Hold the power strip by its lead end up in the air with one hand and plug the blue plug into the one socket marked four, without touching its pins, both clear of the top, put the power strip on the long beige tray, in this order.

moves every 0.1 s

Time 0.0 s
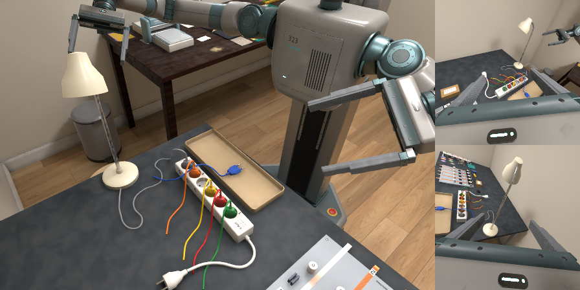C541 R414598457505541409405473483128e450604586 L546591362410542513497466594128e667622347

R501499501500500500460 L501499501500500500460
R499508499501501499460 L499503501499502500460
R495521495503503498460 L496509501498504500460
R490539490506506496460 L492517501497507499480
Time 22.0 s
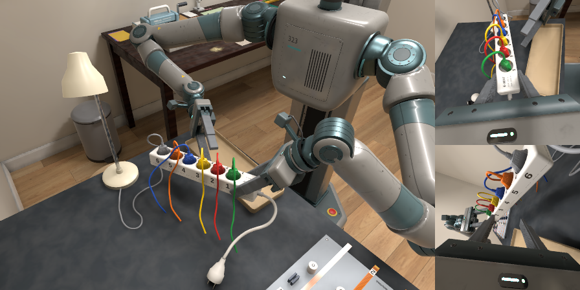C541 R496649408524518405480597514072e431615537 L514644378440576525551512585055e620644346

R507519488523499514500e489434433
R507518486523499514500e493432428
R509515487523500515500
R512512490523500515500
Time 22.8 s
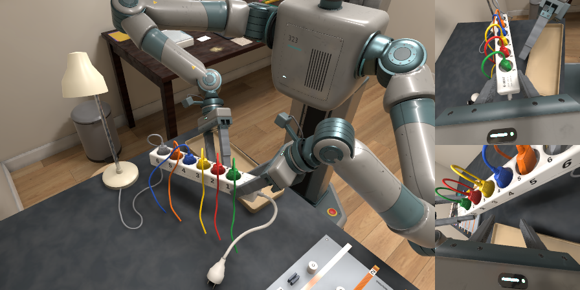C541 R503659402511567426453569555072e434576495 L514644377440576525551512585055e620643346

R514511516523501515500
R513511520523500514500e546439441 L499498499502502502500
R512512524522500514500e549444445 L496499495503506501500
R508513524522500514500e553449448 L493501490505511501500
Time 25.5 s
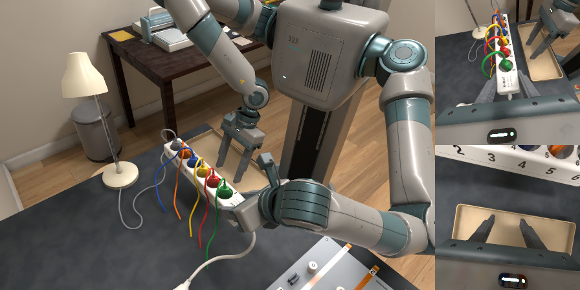C541 R509671413475595481438499578072e473545451 L508647366459573555580499560055e607640346

hold
R497505501500501499500
R495511500500502499500
R493514498
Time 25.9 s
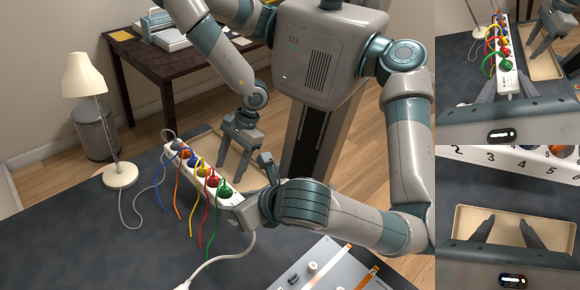C541 R508672413476595481439500579072e473546451 L508647366459573555580499561055e607640346

R493511497
R493506493
R492502488e490512502
R491500483e484518504
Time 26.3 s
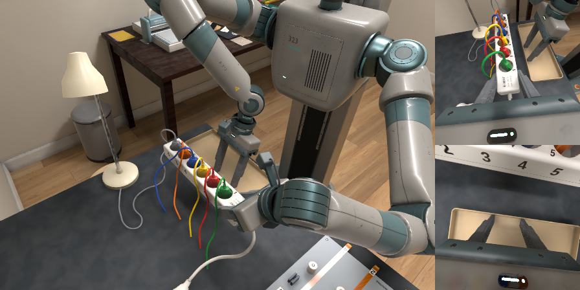C541 R506675411476595482439500579072e471549450 L508647366459573555580499561055e607640346

R490500479e484518504
R489500477
R489499477
R492499482
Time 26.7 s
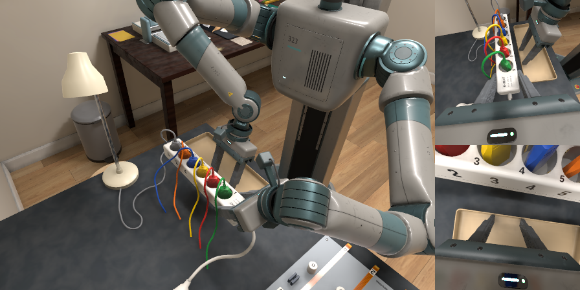C541 R503676405476595482439500580072e468553451 L507647366459573555580499561055e607640346

R494498487
R496499493
R498499497
hold
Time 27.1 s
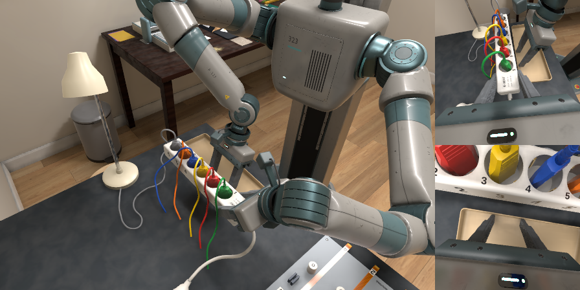C541 R501676400476595482439500580072e467554451 L508647366459573555580499561055e607640345

hold
hold
R509499497498501501500
R520498493497501503500
R532498489497501504500
